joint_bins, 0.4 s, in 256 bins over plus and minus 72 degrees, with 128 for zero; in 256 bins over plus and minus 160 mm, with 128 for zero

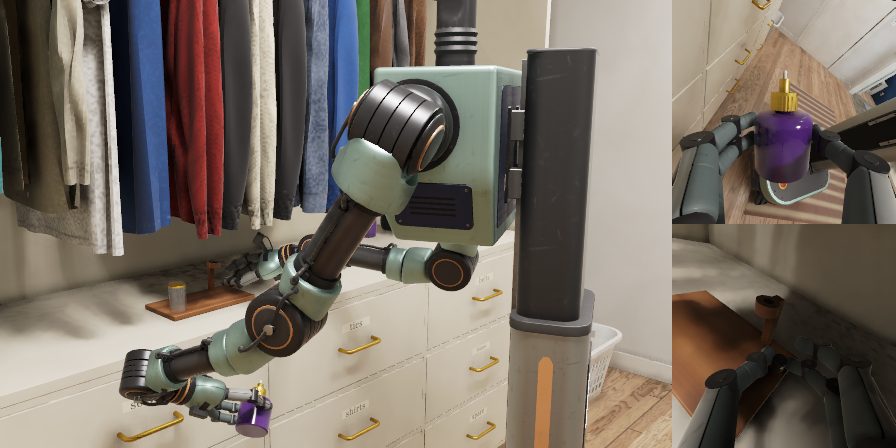R joints 3 15 93 24 -27 59, 659 -310 852, 93 9 -36, 22 -92 34, 14, tips 0 -18 148, 12 20 146, -12 7 145. L joints 26 -4 42 46 -102 0, 417 22 707, -48 -72 -51, -84 20 50, 53, tips 0 34 145, 12 -36 147, -12 -36 146. Torso joints 695. Base. Camera -173 1046 1298, 37 -91 -20, -92 -38 0

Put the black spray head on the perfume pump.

109 137 146 104 131 172 0 128 128 128 128 128 128 128 128 128 124 128 135 129 127 129 77 128 128 128 128 128 129 128 128 128 128 128 128 128
